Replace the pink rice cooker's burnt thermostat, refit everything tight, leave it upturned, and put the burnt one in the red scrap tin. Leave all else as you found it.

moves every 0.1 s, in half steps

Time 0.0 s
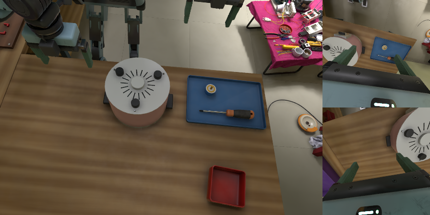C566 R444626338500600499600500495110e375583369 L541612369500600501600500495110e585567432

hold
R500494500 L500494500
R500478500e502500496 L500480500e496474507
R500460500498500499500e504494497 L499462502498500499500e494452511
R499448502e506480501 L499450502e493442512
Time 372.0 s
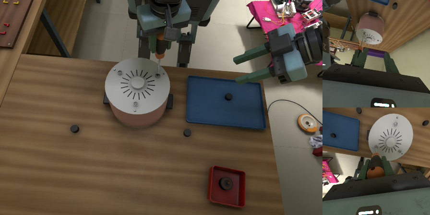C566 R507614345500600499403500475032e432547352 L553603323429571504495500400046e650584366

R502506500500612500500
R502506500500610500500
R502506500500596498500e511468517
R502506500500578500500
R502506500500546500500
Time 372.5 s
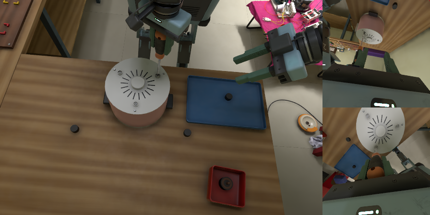C566 R508614345500600499421500562032e435538357 L552603323429571504495500400046e650584366

R500506500500518500500
hold
hold
R500496500
R500486500500496498500
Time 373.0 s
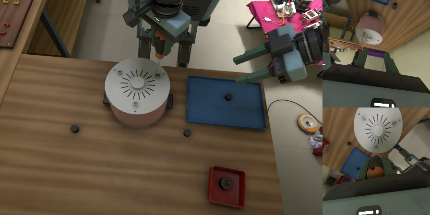C566 R508613345500600499426500567032e435538357 L553603323429571504495500400046e650584366

R500486500500470500500
R498494500500440500500
R500500500500416500500
R498500500500400500500e491532483
R498500500500392500500
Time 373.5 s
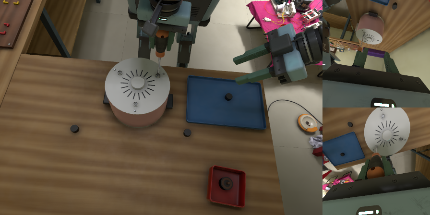C566 R507612345500600499400500503032e432543354 L553603323430571504495500400046e650584366

R498500502500392500500
R498500500500390500500e495532484
R498500500500392500500
R498500500500392500500
R498500498500390500500e497528488
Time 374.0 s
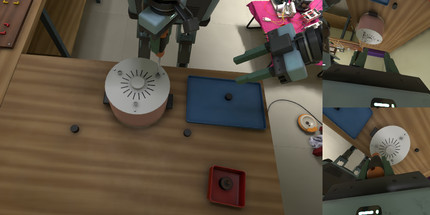C566 R507612345500600499447500415032e430553350 L553603323429571504495500400046e650584366

R500500498500390500500
R500500498500390500500
R500502498500392500500e499526490
R500500498500392500500
R500498500500392500500
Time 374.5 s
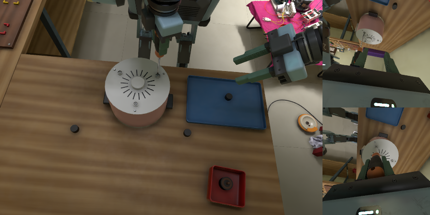C566 R507612345500600500547499412032e430560347 L553603323429571504495500400046e650584366

R500500500500392500500
R502500498500390500500e506522492
R502500498500390500500
R502500500500390500500
R502500500500392500500e506520494
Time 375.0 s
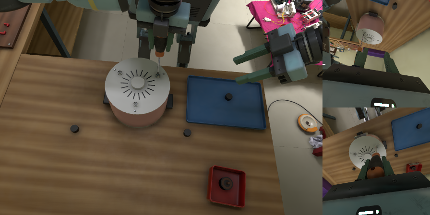C566 R507612344500600500600500496032e431568344 L553603323429571504495500400046e650584366

R502500500500392500500
R502500500500394500500
R502500500500406500500e504514496
R500502500498426500500e500494502
R500510500498458500500e496492502
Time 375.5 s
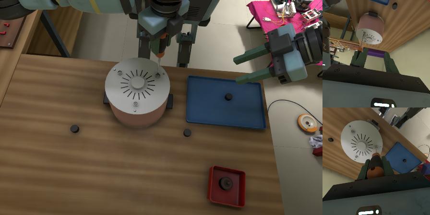C566 R508612344500600499570501572032e432571343 L553603323429571504495500400046e650584366

R500516500500490500500e496494502
R500512500500528500500e496492502
R500504500500560500500e498484504
R498504500500586500500
R498504500500604500500
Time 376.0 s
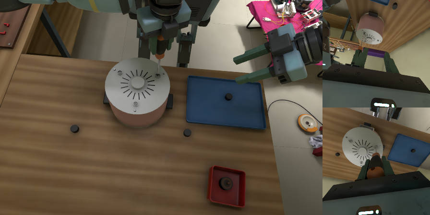C566 R507614344500600499595500532032e431568344 L553603323429571504495500400046e650584366

R498504500500610500500e492476508
R498504500500610500500
R498504500500610500500
R498504500500610500500e496476506
R498504502500608500500
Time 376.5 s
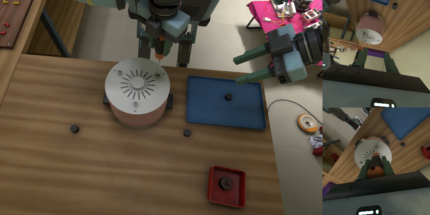C566 R507614344500600500575500434032e430561346 L553603323430571504495500400046e650584366

R498504502500606500500e498490502
R500504502500606500500
R500504502500608500500
R500504502500608500500e501474510
R500504502500608500500
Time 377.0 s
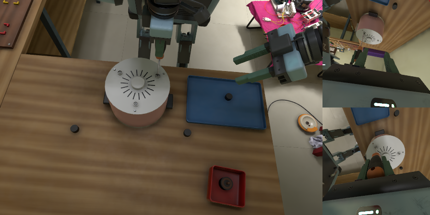C566 R507614345500600499482499402032e430556348 L553603323430571504495500400046e650584366

R500504502500610500500
R502504502500610500500e507470512
R502504502500608500500
R502504502500610500500e509468513
R502504500500610500500
